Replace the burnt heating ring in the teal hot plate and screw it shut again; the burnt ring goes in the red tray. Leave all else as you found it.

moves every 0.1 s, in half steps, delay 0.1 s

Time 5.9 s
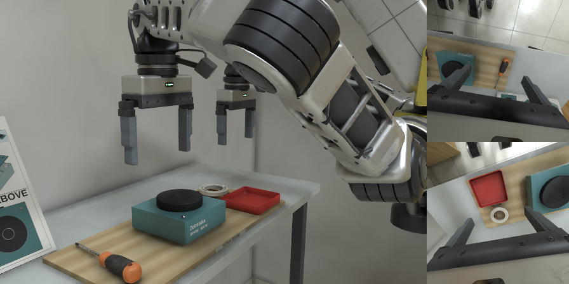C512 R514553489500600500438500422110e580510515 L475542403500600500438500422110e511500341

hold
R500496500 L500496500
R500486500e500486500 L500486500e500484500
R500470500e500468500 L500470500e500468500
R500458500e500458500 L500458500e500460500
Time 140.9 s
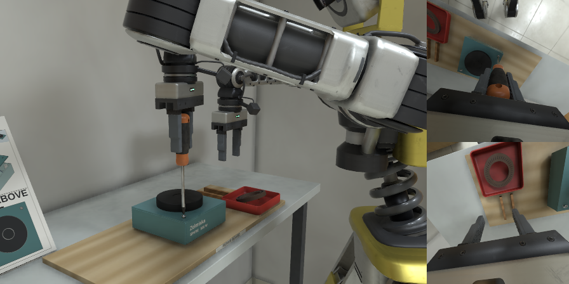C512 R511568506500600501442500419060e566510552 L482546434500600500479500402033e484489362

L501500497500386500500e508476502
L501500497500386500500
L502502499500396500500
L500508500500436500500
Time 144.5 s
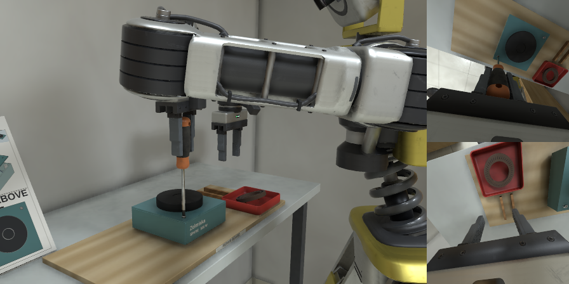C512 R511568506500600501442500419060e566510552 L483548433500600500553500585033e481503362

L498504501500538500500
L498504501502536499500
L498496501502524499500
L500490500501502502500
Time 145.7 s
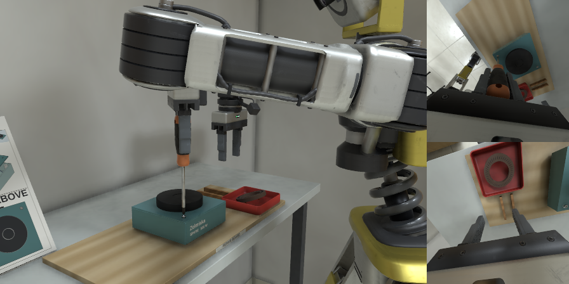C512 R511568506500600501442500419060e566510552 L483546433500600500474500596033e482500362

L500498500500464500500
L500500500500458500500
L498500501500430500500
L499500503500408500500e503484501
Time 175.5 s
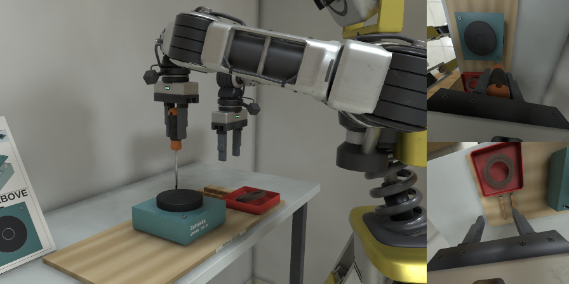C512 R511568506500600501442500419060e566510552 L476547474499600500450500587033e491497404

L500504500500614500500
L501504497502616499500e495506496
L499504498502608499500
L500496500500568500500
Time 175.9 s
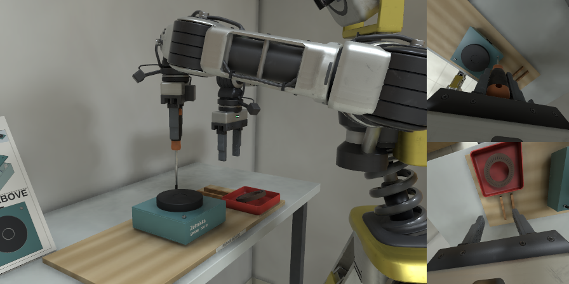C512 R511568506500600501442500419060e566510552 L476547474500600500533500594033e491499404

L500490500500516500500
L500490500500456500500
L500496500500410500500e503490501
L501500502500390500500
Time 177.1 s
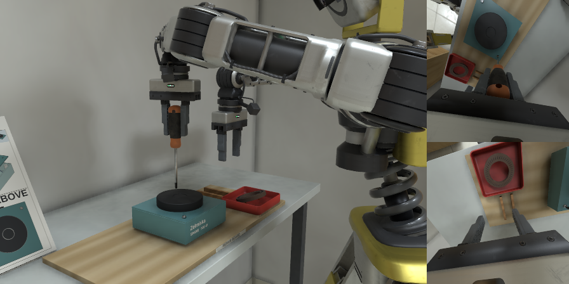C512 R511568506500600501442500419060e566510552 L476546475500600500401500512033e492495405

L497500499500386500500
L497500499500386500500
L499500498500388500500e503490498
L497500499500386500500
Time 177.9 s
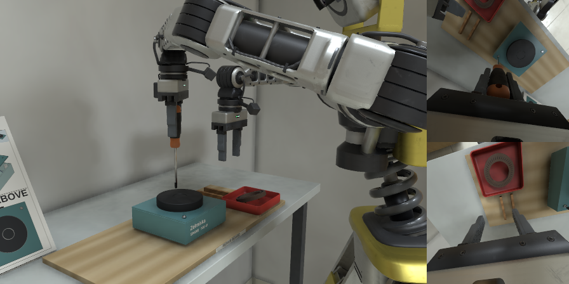C512 R511568506500600501442500419060e566510552 L476546475500600500505500400033e494490405

L499500498500386500500
L500500500500386500500
L502502499500394500500e506486501
L502506499500434500500
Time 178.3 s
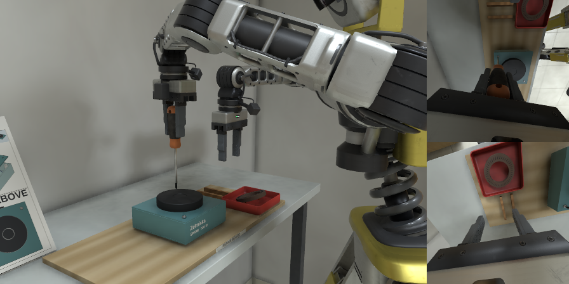C512 R511568506500600501442500419060e566510552 L476546474500600500579500439033e495487405

L500512500
hold
hold
L498504501500548500500
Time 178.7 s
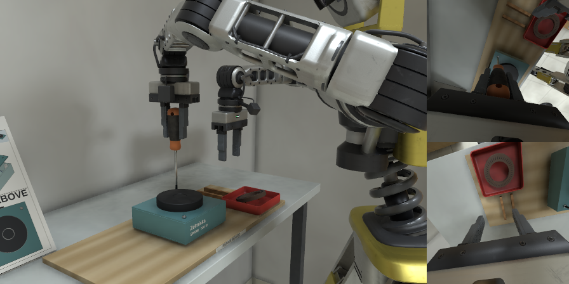C512 R511568506500600501442500419060e566510552 L476547474500600500589500455033e495487405

L498506501500596500500e494512499
L498504501500614500500
L499504503500612500500
L498504501500584500500
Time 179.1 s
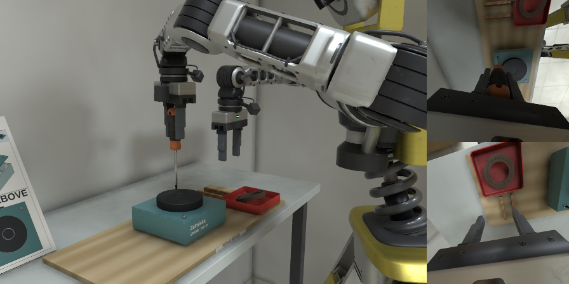C512 R511568506500600501442500419060e566509552 L476547474500600499542500409033e494490405

L498504501502554499500e498504497
L498504501502542499500
L501504502500540500500
L501504502501540502500
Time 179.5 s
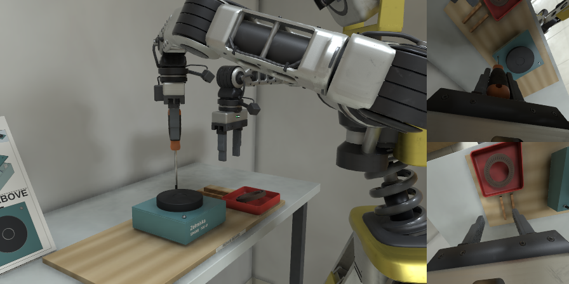C512 R511568505500600501442500419060e566510552 L476547475500600500502500400033e494491405

L501504502501546502500
L499504503502572499500
L499504503502600499500e496510498
L501504502502612499500
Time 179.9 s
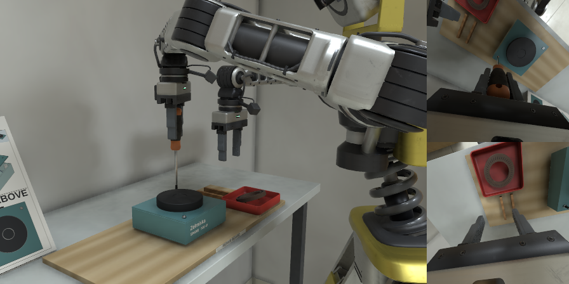C512 R511568506500600501442500419060e566510552 L476547475500600499457499410033e493493405

L501504502502610499500
L501504502502584499500e497506499
L501504502502556499500
L501504502500544500500
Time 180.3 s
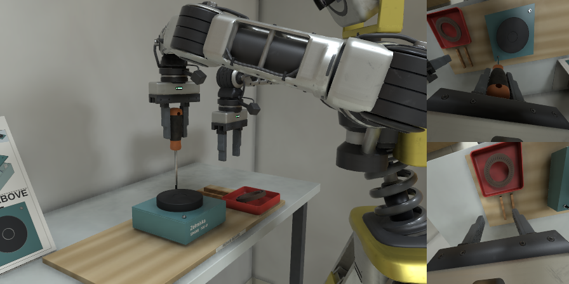C512 R511568505500600501442500419060e566510552 L476547475500600500409500458033e493494405

L501504502500540500500
L501504502502540499500
L501504502502546499500
L501504502502572499500
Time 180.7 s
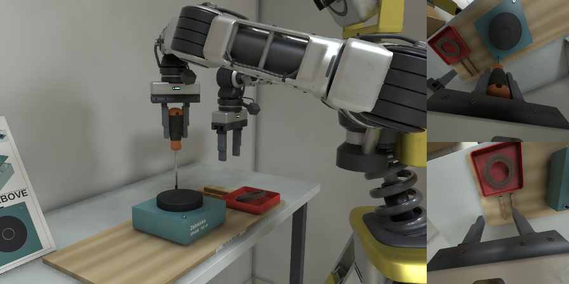C512 R511568505500600501442500419060e566510552 L476547475500600499401500487033e492495405

L503504501502600499500e495506496
L503504501502612499500
L502504499502616499500
L502504499502616499500e495508496
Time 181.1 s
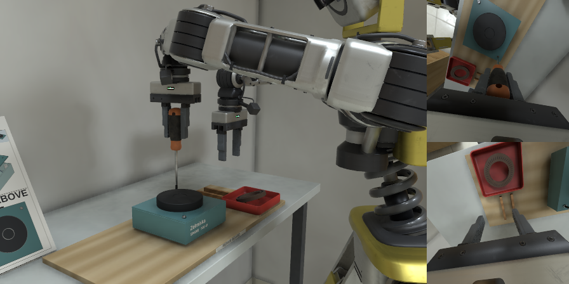C512 R511568506500600501442500419060e566509552 L476547475499600499418500557033e492497404

L500504500502616499500
L500504500502616499500
L500504500502616499500e496506498
L500504500502616499500
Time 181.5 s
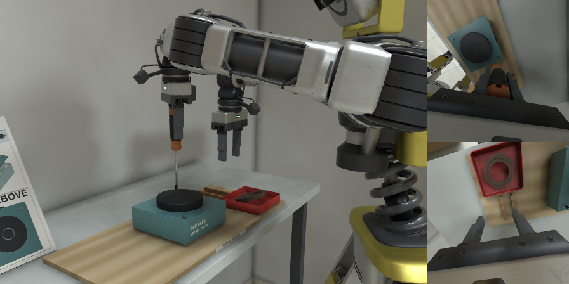C512 R511568506500600501442500419060e566510552 L476547474499600500490500600033e491498404

L500504500500608500500
L500496500500568500500
L500490500
L500490500502490499500
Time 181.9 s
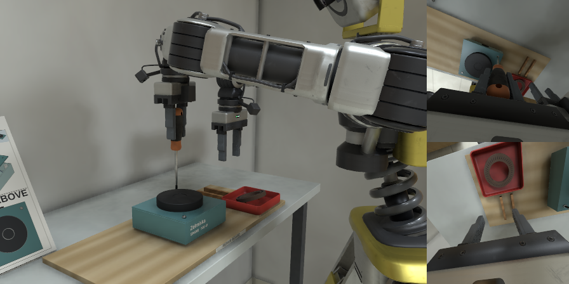C512 R511568506500600501442500419060e566510552 L476547474499600500550501587033e491499404

L500496500500470500500e502492499
L500500500500462500500
L500500500500462500500
L500498500500464500500
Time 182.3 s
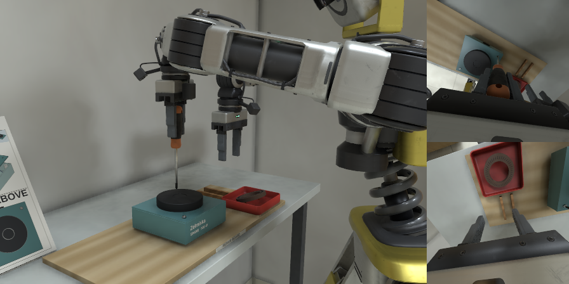C512 R511568506500600501442500419060e566509552 L476546474499600500530500595033e491498404

L500498500500458500500
L501500502500430500500e503492501
L501500502500406500500
L501498502500422500500
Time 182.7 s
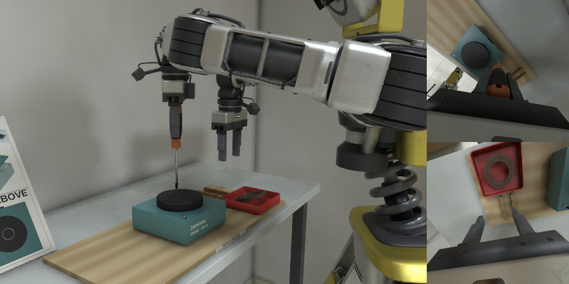C512 R511568506500600501442500419060e566510552 L476546474499600500485500599033e491497404

L500500500499448498500
L500500500500460500500
L500500500500462500500
L500500500500462500500e503492501
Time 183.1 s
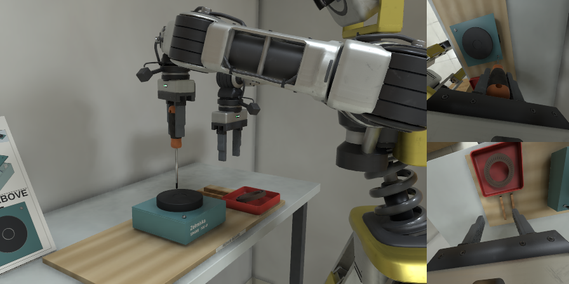C512 R511568506500600501442500419060e566510552 L477546475500600500447500585033e492497404

L501500502500458500500
L498498501500432500500
L498498501500402500500
L498500501500388500500e504488502
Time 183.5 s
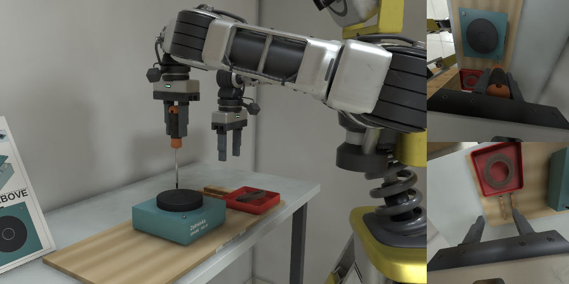C512 R511568506500600501442500419060e566510552 L476546475500600500415500552033e492496405

L498500501500386500500
L498500501500386500500
L498500501500386500500e504490502
L499498498500386500500
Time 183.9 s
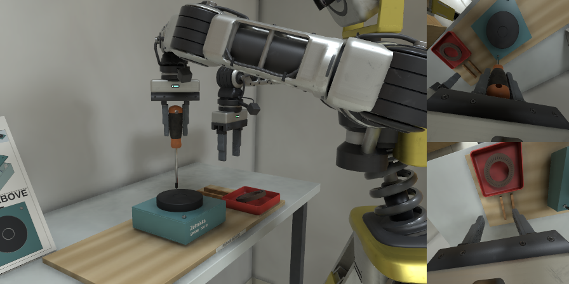C512 R511568506500600501442500419060e566510552 L476546475500600500405500469033e493493405

L499498498500386500500
L499500498500386500500e504490502
L497500499500386500500
L500500500500386500500e506486498
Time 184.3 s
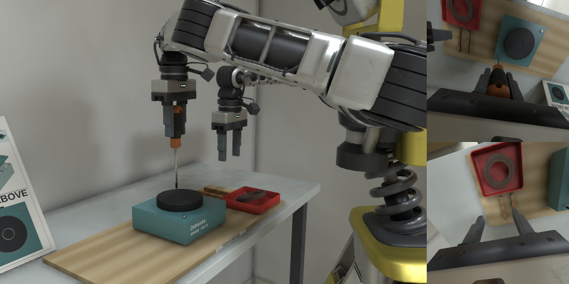C512 R511568506500600501442500419060e566510552 L476546475499600500463499407033e494491405

L501500497500386500500
L501498497500388500500
L499500498500388500500e506486498
L500500500500386500500
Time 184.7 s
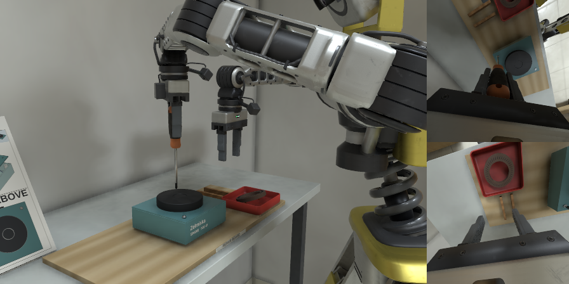C512 R511568506500600501442500419060e566510552 L476546474500600500546500411033e495488405

L502502499500394500500
L501508497500434500500
L499512498500476500500
hold
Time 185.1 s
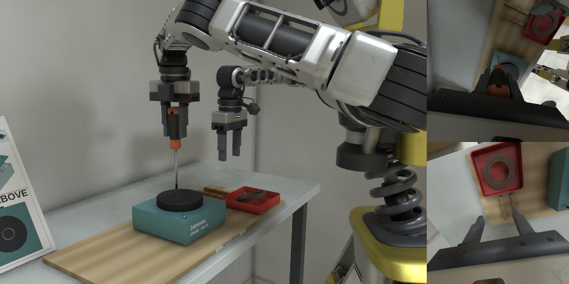C512 R511568506500600501442500419060e566510552 L476547474500600500589500455033e495488405

hold
L501504502500550500500e500502500
L499506503500598500500
L499504503500614500500
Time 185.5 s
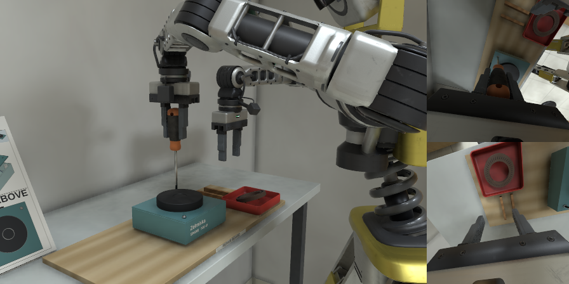C512 R511568506500600501442500419060e566510552 L476547474500600500576500435033e495488405

L499504503502616499500e494514499
L499504503502616499500
L499504503502616499500
L501504502502616499500e493512497
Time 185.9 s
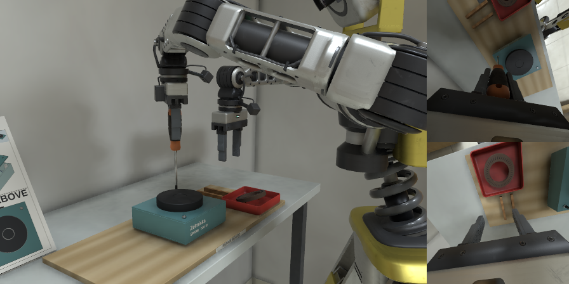C512 R511568505500600501442500419060e566510552 L476548475500600500500500400033e494492405

L501504502502616499500
L502504503500616500500
L502504503500616500500e499508498
L501504502502618499500
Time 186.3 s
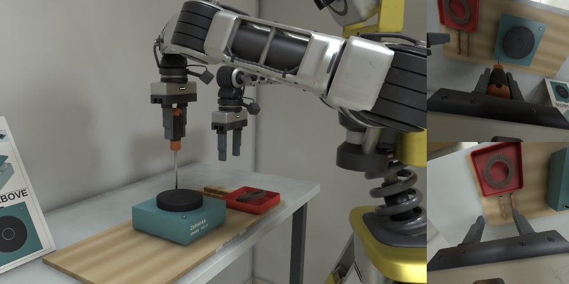C512 R511568506500600501442500419060e566510552 L476548475500600499424499435033e493493405

L503504501502618499500
L503504501502616499500e495510496
L503504501502616499500
L503504501502616499500
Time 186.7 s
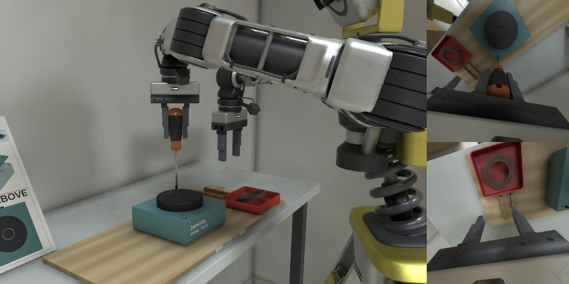C512 R511568506500600501442500419060e566510552 L476548475499600500401499517033e492495405

L503504501502616499500e495510496
L502504499500616500500
L500504500500618500500
L499504498501618497500e497508499
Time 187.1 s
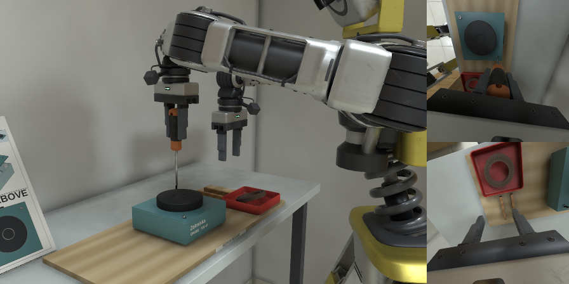C512 R511568506500600501442500419060e566510552 L477548475499600500449500586033e491498404

L499504498501616497500
L500504500500616500500
L500504500500608500500e499504498
L500496500502568499500
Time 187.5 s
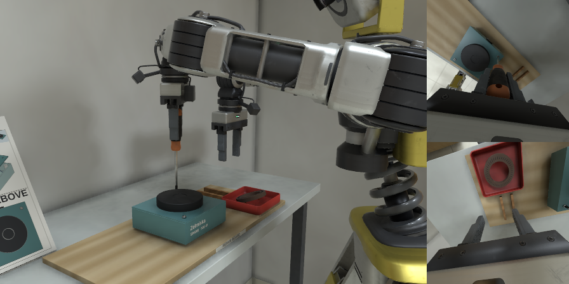C512 R511568506500600501442500419060e566510552 L476548474499600499533501594033e491498404

L500490500502518499500
L501490502500458500500
L501494502500410500500
L501498502500390500500e502494499
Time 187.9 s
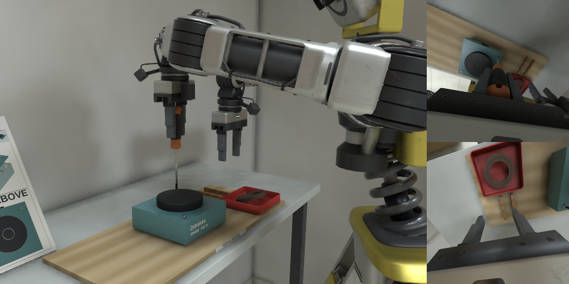C512 R511568506500600501442500419060e566510552 L476546474500600500528500596033e491498404

L500500500500392500500
L500500500500418500500
L500500500500446500500e502490503
L500500500500460500500
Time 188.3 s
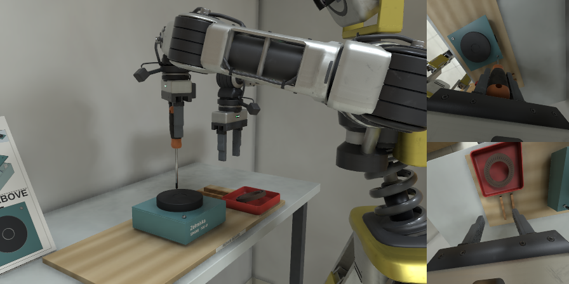C512 R511568506500600501442500419060e566510552 L477546475500600500460500592033e492496404

L500500500500462500500
L500500500500462500500
L498500501499458498500
L499498503499432498500
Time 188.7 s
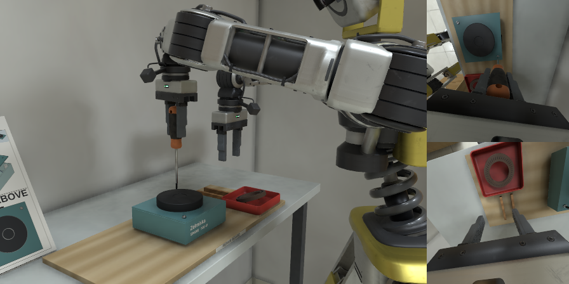C512 R511568506500600501442500419060e566510552 L476546475500600500434500575033e492496404

L501500502498402501500e505490504
L500500500498388501500
L498498501500386500500
L497500499500386500500e503490501
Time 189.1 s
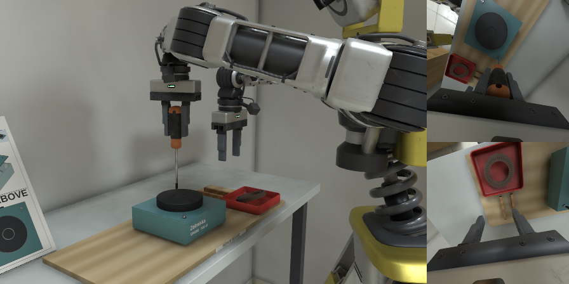C512 R511568506500600501442500419060e566510552 L476546475500600500401500512033e493495405

L497500499500386500500
L498498501500386500500
L498500501500386500500e504490500
L499500498500386500500
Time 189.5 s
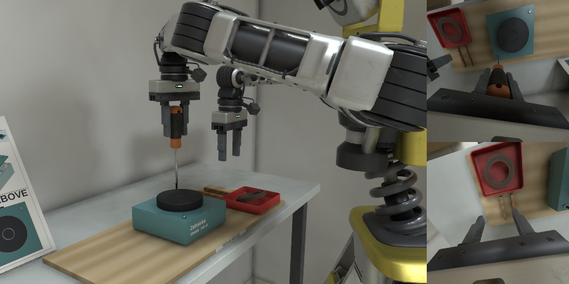C512 R511568506500600501442500419060e566510552 L476546475500600500427500432033e493492405

L499500498500386500500e504486500
L499498498500386500500
L499498498500388500500
L501500497500388500500e504486500
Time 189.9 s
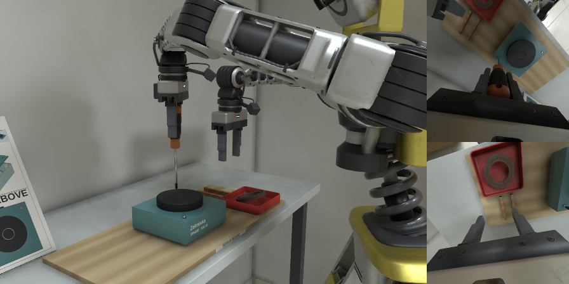C512 R511568506500600501442500419060e566510552 L476546475500600500505500400033e494490405

L501500497500386500500
L502500499500386500500
L502502499500394500500e507484503
L500508500500434500500
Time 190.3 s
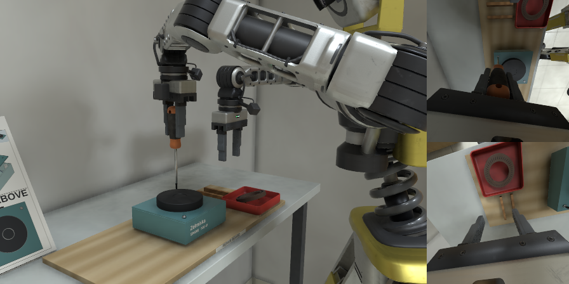C512 R511568506500600501442500419060e566510552 L476546474500600500579500438033e495487405

L500512500500476500500
hold
hold
L500504500500540500500
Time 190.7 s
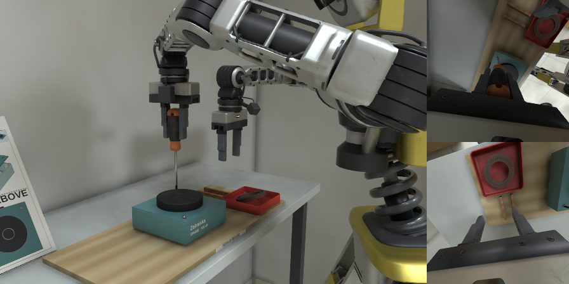C512 R511568506500600501442500419060e566510552 L476548474500600500590500456033e495487405

L498504501500578500500
L498504501500590500500
L498504501500590500500e496512500
L499504503500592500500
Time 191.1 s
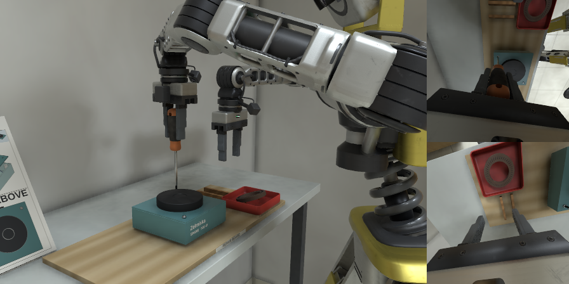C512 R511568506500600501442500419060e566510552 L476548474500600500554500416033e494489405

L499504503500592500500
L499504503502592499500e496508498
L499504503502592499500
L501504502502592499500
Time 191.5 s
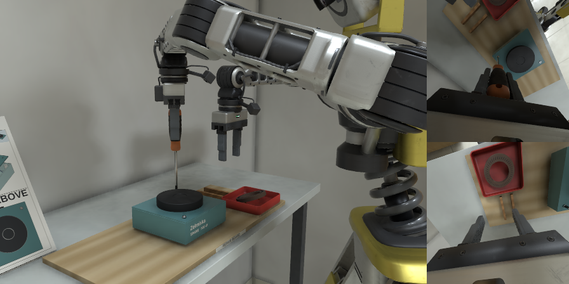C512 R511568505500600501442500419060e566510552 L476548475500600500489500401033e494491405

L501504502502592499500
L501504502502592499500e496508498
L501504502500592500500
L502504503500592500500
